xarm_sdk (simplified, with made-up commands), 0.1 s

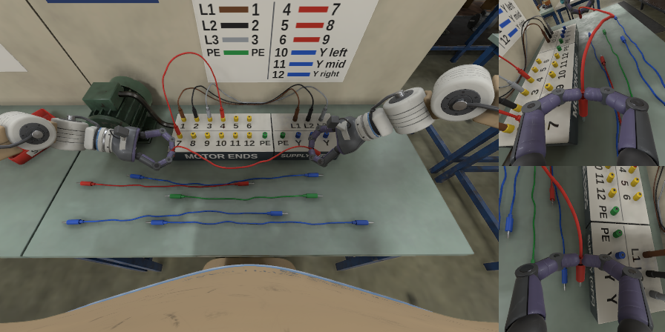R 433 -166 112, 20 59 -78, 98 -8 19, 1, tips 0 -11 129, 0 7 129. L 428 204 114, 11 -91 -41, -97 0 -25, 1, tips 0 10 129, 0 -7 129. Base. Head 0 57. Camera 91 0 563, 54 0 -84, 0 -100 0
right.set_servo_cartesian([433.0, -166.2, 112.2, 166.1, -36.4, 93.7])
right.set_gripper_position(8)
right.move_thumb(0.0, -10.6, 129.0)
right.move_index(0.0, 7.2, 128.9)
left.set_servo_cartesian([427.6, 204.3, 114.5, -148.5, -61.2, -118.1])
left.set_gripper_position(8)
left.move_thumb(0.0, 10.4, 128.8)
left.move_index(0.0, -7.3, 128.6)
base.move(0.0, 0.0, 0.0)
head.move(0.0, 57.2)

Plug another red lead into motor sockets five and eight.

right.set_servo_cartesian([442.5, -140.8, 129.0, 162.1, -43.7, 96.3])
right.set_gripper_position(0)
right.move_thumb(0.0, 2.1, 120.8)
right.move_index(0.0, -12.3, 115.8)
left.set_servo_cartesian([436.5, 202.6, 132.4, -151.3, -70.8, -104.5])
left.set_gripper_position(0)
left.move_thumb(0.0, -2.4, 120.5)
left.move_index(0.0, 11.8, 116.1)
